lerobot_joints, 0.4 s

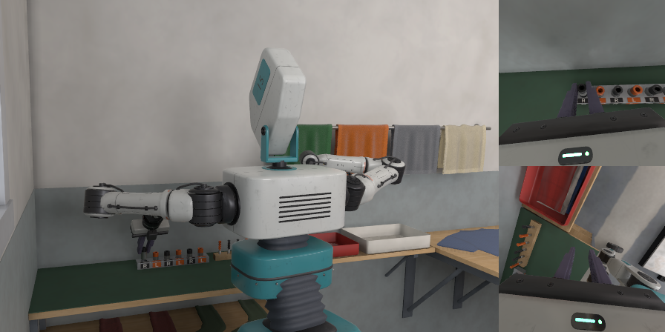R joints 113 72 -96 138 -81 93 -36, 327 -268 170, 14 -2 -99, -97 -22 -13, 34. L joints 88 49 -102 101 -132 55 -113, 627 241 67, 64 -1 -77, -2 -100 0, 21. Torso joints 326. Base. Camera -1044 706 609, 87 -48 -13, -48 -88 2
{"right_j1.pos": 112.9, "right_j2.pos": 72.2, "right_j3.pos": -95.9, "right_j4.pos": 138.5, "right_j5.pos": -81.2, "right_j6.pos": 92.9, "right_j7.pos": -36.3, "right_grip.pos": 27, "left_j1.pos": 87.6, "left_j2.pos": 49.0, "left_j3.pos": -102.2, "left_j4.pos": 100.6, "left_j5.pos": -131.5, "left_j6.pos": 55.3, "left_j7.pos": -113.1, "left_grip.pos": 16, "t1.pos": 326.1, "forward.pos": 0.0, "left.pos": 0.0, "turn_left.pos": 0.0}

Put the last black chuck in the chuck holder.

{"right_j1.pos": 112.9, "right_j2.pos": 72.2, "right_j3.pos": -95.9, "right_j4.pos": 138.4, "right_j5.pos": -81.2, "right_j6.pos": 92.9, "right_j7.pos": -36.3, "right_grip.pos": 27, "left_j1.pos": 86.4, "left_j2.pos": 48.9, "left_j3.pos": -102.4, "left_j4.pos": 100.1, "left_j5.pos": -132.9, "left_j6.pos": 54.5, "left_j7.pos": -112.4, "left_grip.pos": 0, "t1.pos": 326.2, "forward.pos": 0.0, "left.pos": 0.0, "turn_left.pos": 0.0}
